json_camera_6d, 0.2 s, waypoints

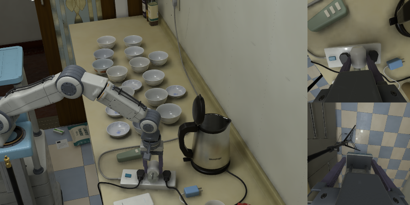R -599 345 1342, 4 82 57, -97 17 -17, 80. L -1 255 1630, 5 78 62, 100 2 -10, 44. Camera 1199, -4 -82 -57
{"right": {"position": [-0.599, 0.345, 1.342], "rotation": [0.237, 0.544, -0.805, -0.971, 0.166, -0.174], "gripper": 0.080}, "left": {"position": [-0.001, 0.255, 1.630], "rotation": [0.087, -0.623, 0.777, 0.995, 0.019, -0.096], "gripper": 0.044}}

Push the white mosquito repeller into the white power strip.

{"right": {"position": [-0.598, 0.345, 1.341], "rotation": [0.237, 0.544, -0.805, -0.971, 0.165, -0.174], "gripper": 0.080}, "left": {"position": [-0.002, 0.254, 1.630], "rotation": [0.086, -0.623, 0.777, 0.995, 0.016, -0.097], "gripper": 0.034}}
